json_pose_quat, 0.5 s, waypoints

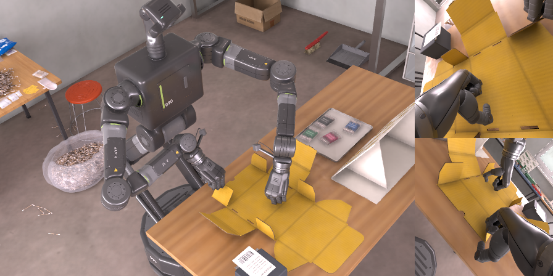R 337 -78 30, -3 -2 -100, 95 32 -4, 10, tips 16 18 106, 20 42 63, 6 43 74, -10 40 66, -21 39 60. L 530 34 11, -7 25 -96, -26 93 26, 11, tips 16 -17 107, 21 -42 63, 6 -43 75, -10 -40 66, -21 -39 60. Base. Camera 1311 -855 1381, -59 46 -66, 69 71 -11
{"right": {"position": [0.337, -0.078, 0.030], "rotation": [0.008, -0.583, -0.813, 0.017], "gripper": 0.010, "thumb": [0.016, 0.018, 0.106], "index": [0.020, 0.042, 0.063], "middle": [0.006, 0.043, 0.074], "ring": [-0.010, 0.040, 0.066], "little": [-0.021, 0.039, 0.060]}, "left": {"position": [0.530, 0.034, 0.011], "rotation": [0.017, 0.135, -0.982, -0.132], "gripper": 0.011, "thumb": [0.016, -0.017, 0.107], "index": [0.021, -0.042, 0.063], "middle": [0.006, -0.043, 0.075], "ring": [-0.010, -0.040, 0.066], "little": [-0.021, -0.039, 0.060]}, "base": [0.000, 0.000, 0.000]}

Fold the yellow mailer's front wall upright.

{"right": {"position": [0.342, -0.031, 0.015], "rotation": [0.003, -0.718, -0.696, 0.003], "thumb": [0.017, 0.017, 0.106], "index": [0.021, 0.042, 0.064], "ring": [-0.010, 0.040, 0.067], "little": [-0.021, 0.039, 0.059]}, "left": {"position": [0.542, 0.018, -0.022], "rotation": [0.018, 0.135, -0.982, -0.130], "index": [0.021, -0.041, 0.064], "ring": [-0.011, -0.040, 0.066], "little": [-0.021, -0.039, 0.059]}, "base": [0.000, 0.000, 0.001]}
